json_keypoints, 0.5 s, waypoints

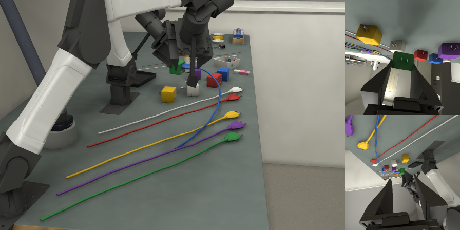R 314 148 981, -32 70 -64, -91 -42 0, 56. L 191 461 895, 74 -11 -67, 15 99 0, 49. Camera 553 -894 1297, -24 89 -39, 97 26 -1
{"right": {"points": [351.9, 64.7, 1058.4, 348.2, 164.4, 981.6, 279.1, 132.5, 981.2]}, "left": {"points": [102.2, 474.5, 975.5, 195.7, 495.5, 895.5, 185.6, 427.2, 895.5]}}

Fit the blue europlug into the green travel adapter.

{"left": {"points": [-12.7, 471.7, 960.5, 57.5, 536.8, 882.3, 82.5, 483.3, 882.5]}}
